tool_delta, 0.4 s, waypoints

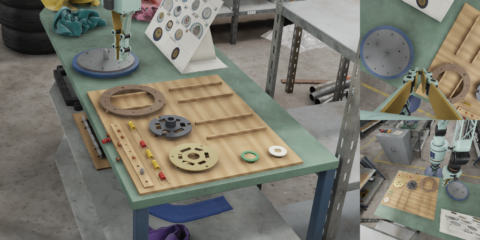R -170 804 1848, 0 100 -2, 66 -1 -76, 10. Base. Camera 919, 2 50 87, 100 -4 0

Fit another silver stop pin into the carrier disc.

R556407504502501500490
